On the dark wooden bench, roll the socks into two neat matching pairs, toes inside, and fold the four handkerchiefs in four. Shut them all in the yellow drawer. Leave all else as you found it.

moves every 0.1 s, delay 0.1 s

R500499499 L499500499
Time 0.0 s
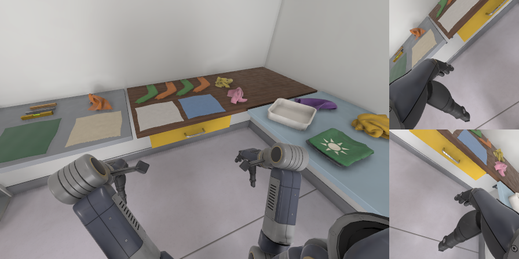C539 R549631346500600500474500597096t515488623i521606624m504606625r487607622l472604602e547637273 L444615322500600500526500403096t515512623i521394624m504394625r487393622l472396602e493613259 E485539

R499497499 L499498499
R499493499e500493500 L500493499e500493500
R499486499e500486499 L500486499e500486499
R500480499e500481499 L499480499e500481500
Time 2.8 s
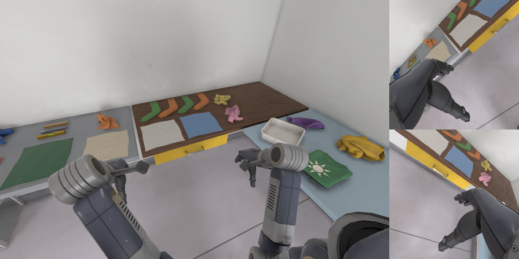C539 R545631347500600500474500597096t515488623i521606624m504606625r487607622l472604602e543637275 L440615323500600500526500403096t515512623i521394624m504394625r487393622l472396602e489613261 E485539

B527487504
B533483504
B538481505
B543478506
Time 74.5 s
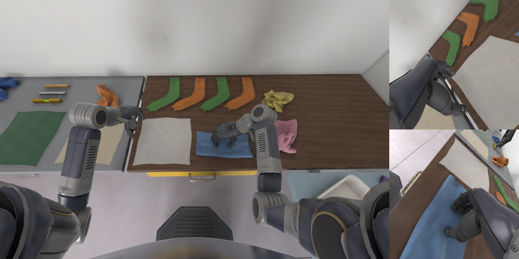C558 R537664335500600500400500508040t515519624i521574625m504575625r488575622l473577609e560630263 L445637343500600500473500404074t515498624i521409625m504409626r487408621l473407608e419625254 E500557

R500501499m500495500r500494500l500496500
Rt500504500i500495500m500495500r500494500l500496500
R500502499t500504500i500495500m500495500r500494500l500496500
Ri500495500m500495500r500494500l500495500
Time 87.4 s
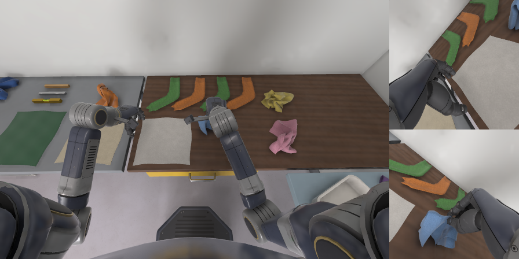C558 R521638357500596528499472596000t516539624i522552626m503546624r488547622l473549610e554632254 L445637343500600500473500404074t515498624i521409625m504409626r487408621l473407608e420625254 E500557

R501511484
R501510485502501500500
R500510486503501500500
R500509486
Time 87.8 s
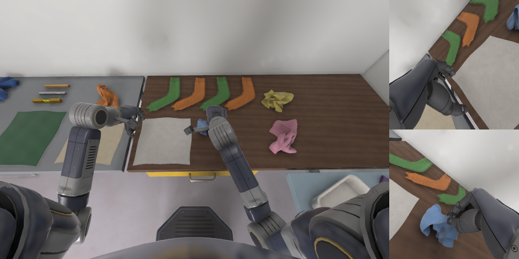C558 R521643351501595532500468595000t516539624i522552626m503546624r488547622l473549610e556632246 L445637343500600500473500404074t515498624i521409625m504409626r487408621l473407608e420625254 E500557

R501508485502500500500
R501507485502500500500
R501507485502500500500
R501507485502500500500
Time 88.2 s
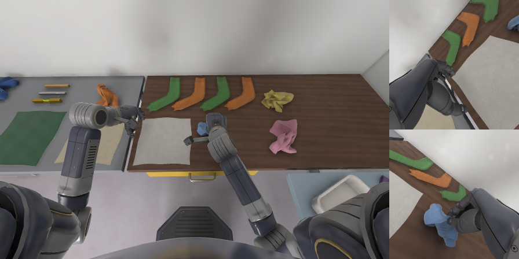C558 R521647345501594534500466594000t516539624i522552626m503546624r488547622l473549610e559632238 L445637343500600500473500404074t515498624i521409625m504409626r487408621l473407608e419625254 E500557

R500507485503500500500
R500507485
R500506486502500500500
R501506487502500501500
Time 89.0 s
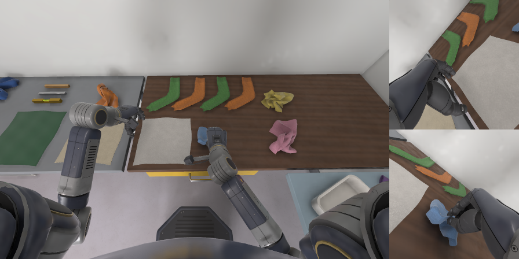C558 R521652334501591540500460591000t516539624i522552626m503546624r488547622l473549610e565629225 L445637343500600500473500404074t515498624i521409625m504409626r487408621l473407608e419625254 E500557

R500505489
R500505489502500500500
R500504489
R500505489502500500500
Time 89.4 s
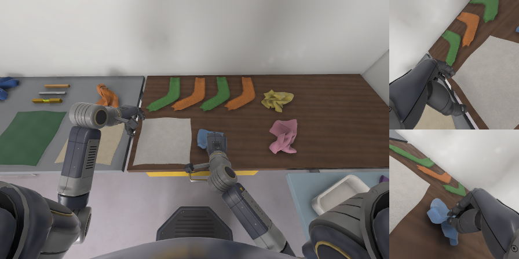C558 R521655330501590543500457590000t516539624i522552626m503546624r488547622l473549610e568627220 L445637343500600500473500404074t515498624i521409625m504409626r487408621l473407608e419625254 E500557

R501504491
R501504491502500500500
R500504492
R500504492502500500500
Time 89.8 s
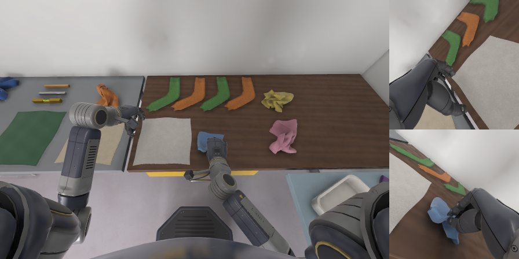C558 R521657326501589546500454589000t516539624i522552626m503546624r488547622l473549610e569626217 L445637343500600500473500404074t515498624i521409625m504409626r487408621l473407608e419625254 E500557

R501503492
R501503492501500500500
R501503493
R500503494501500501500
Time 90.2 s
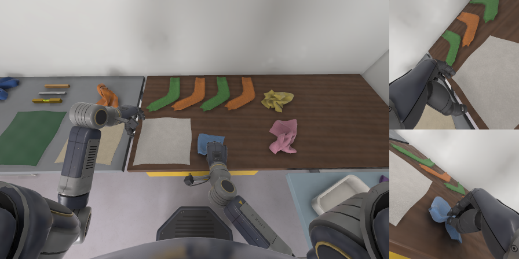C558 R521658323501588547500453588000t516539624i522552626m503546624r488547622l473549610e570624214 L445637343500600500473500404074t515498624i521409625m504409626r487408621l473407608e419625254 E500557

R500503494
R501503494
R501502495
R500502495
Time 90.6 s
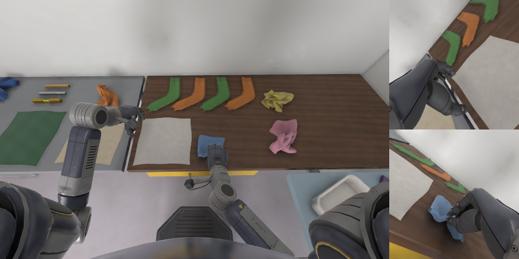C558 R521659321500588548501452588000t516539624i522552626m503546624r488547622l473549610e571623212 L445637343500600500473500404074t515498624i521409625m504409626r487408621l473407608e419625254 E500557

R500502495
R501502495
R501502495
R500501495
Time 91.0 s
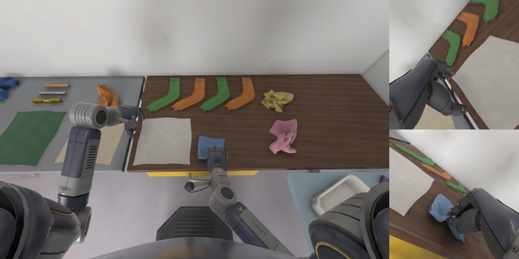C558 R521660319500588548501452588000t516539624i522552626m503546624r488547622l473549610e572623211 L445637343500600500473500404074t515498624i521409625m504409626r487408621l473407608e419625254 E500557

R500501496
R501501496
R501501497
hold
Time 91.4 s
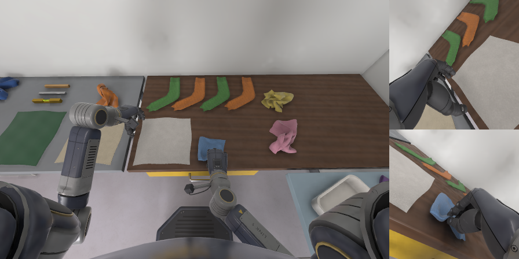C558 R521661318500588548501452588000t516539624i522552626m503546624r488547622l473549610e572622210 L445637343500600500473500404074t515498624i521409625m504409626r487408621l473407608e419625254 E500557

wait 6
R500500499
hold
hold
Rt504538479i497476488m503492495r500501500l499501500
Rt502522490i498491496m501501499r499507501l499505500
Rt499495499i500510500m501517501r498521502l498518501
Rt499479500i500520499m500523501r498526501l500522500
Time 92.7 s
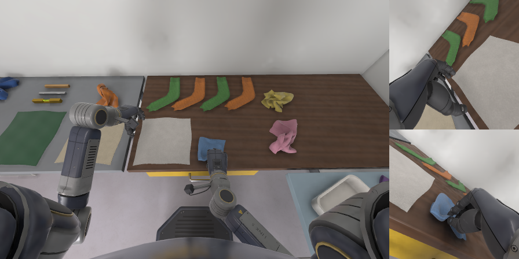C558 R521661318500588548501452588000t516541623i521556627m503552625r486556623l471556610e572622210 L445637343500600500473500404074t515498624i521409625m504409626r487408621l473407608e419625254 E500557

Rt499475501i500520499m501523501r501517500l501518500
Rt500483501i500513499m501514500r502508498l501509499
Rt500495500m501506500r502503498l501506499
hold
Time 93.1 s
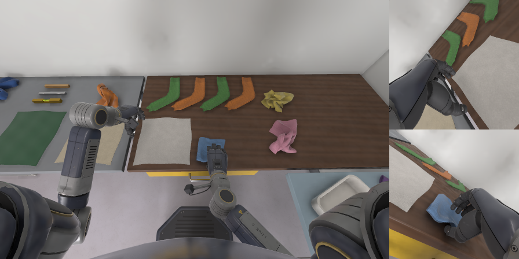C558 R521661318500588548501452588039t515520624i521575625m504575625r488573622l472574609e572622211 L445637343500600500473500404074t515498624i521409625m504409626r487408621l473407608e419625254 E500557

hold
Rt500498500i500499500
hold
R500499499
Rt500498501
R500498499
hold
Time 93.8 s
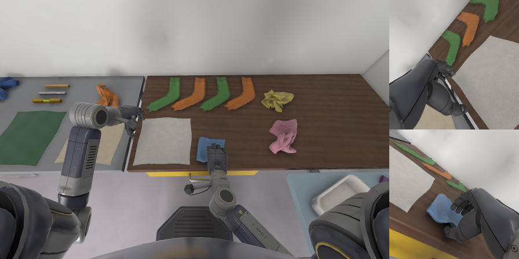C558 R521661318500588548501452588041t515518625i521574625m504575625r488575621l473577609e572622211 L445637343500600500473500404074t515498624i521409625m504409626r487408621l473407608e419625254 E500557

R500498499500499500500t500501500
hold
hold
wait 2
R501496499 Lt500494500i500506500m500506500r500507500l500505501
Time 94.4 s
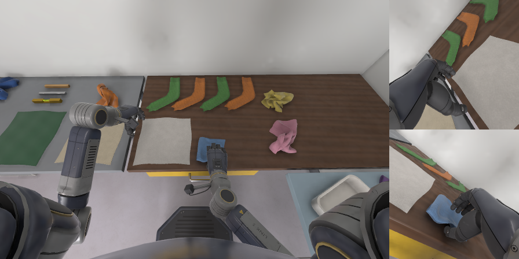C558 R521660318500588548500452588040t515519625i521574625m504575625r488575621l473577609e573622210 L445637343500600500473500404074t515498624i521409625m504409626r487408621l473407608e419625254 E500557

R501493499 L500500499t500488500i500513500m500512500r500513500l500511501
R500492499 L500501499t500488500i500512500m500512500r500513500l500512501
R500491500499500500500 Lt500489500i500510500m500511500r500506500l500505500
R501490500 L501501499t500497500i500505500m500506500r500505500l500505500
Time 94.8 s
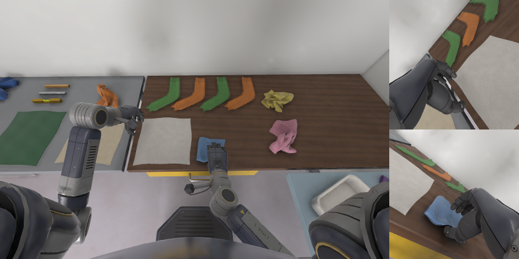C558 R521657318500588547500453588040t515519625i521574625m504575625r488575621l473577609e573622210 L445638343500600500473500404050t515486624i521421625m504421626r487421621l473419609e420625254 E500557

R501489500499500500500 L501502499t500498500i500503500l500504500
R500489500498500500500 L500502499t500501500i500501500
R500488500 L500502499t500492499i500504499m500503499
R501488500498500500500 L500502499t500497500i500501500m500501500
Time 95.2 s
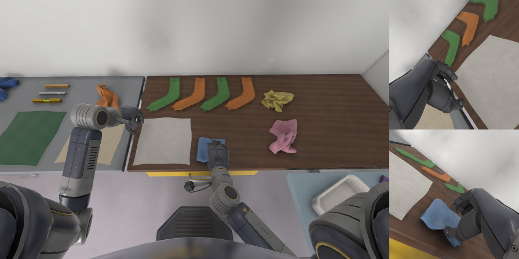C558 R521653318500589545500455589040t515519625i521574625m504575625r488575621l473577609e572622211 L445639343500600500473500404043t515483624i521425625m504425626r487425621l473423609e420626254 E500557

R499487502497499500500 L500503499t500493499i500504500m500502500
R495487506495498499500 L501504499t500502500i500499500m500499500
R489487511492496499500 L501505499i500498500
R481486517491494499500 L500505499
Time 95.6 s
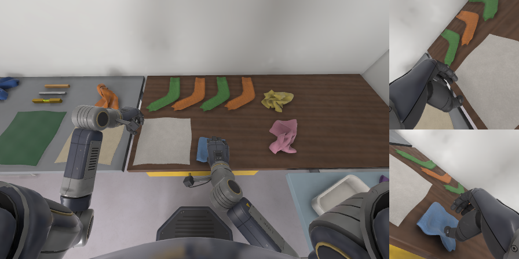C558 R519648320500592539498461592040t515519625i521574625m504575625r488575621l473577609e569626218 L445640343500600500473500404037t515479624i521428625m504427625r487425621l473423609e422626253 E500557

R475487520491494499500 L500506499
R473490522490494499500 L500506499
R474492522490494500500 L501507499
R478495519491495500500 L501507499
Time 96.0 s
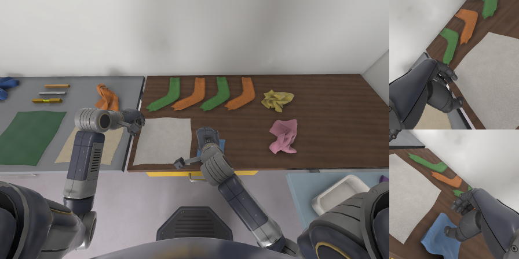C558 R508643329498597525488475596040t515519625i521574625m504575625r488575621l473577609e560632240 L445643343500600500473500404040t515481624i521426625m504426625r487425621l473423609e424627251 E500557

R483499516493495499500 L500507499
R486502513494496499500 L500507499
R487505512494496499500 L501506498
R489507511494496499500 L501506498
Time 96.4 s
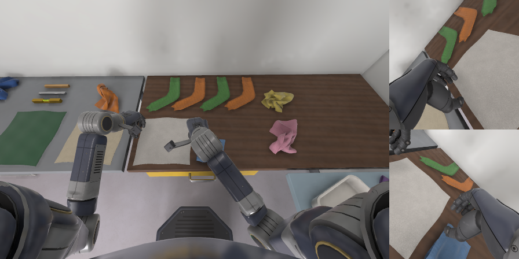C558 R501643336498599514481486597040t515519625i521574625m504575625r488575621l473577609e554632253 L445647343500600500473500404040t515481624i521426625m504426625r487425621l473423609e426628249 E500557

R491508510495497499500 L500506499
R492509509496498499500 L500506499
R494509507497498499500 L500505499
R495508505497498500500 L501504499
